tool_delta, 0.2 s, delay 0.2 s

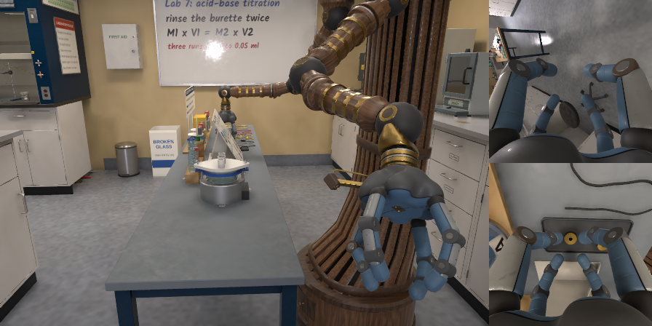R -116 455 2073, 0 100 0, 76 0 -65, 45, tips 0 -33 179, 33 0 178, 0 32 179, -32 0 178. L 221 303 431, -22 67 -71, -62 47 64, 70, tips 0 45 179, 45 0 179, 0 -45 179, -45 0 179. Base. Camera 522, 0 28 96, 100 1 0

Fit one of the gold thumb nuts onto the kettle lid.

R499501535500500500490t500506500i496500500m500495500r504500500 L500500500500500500501t500500500i501500500m500500500r500500500 B500500500
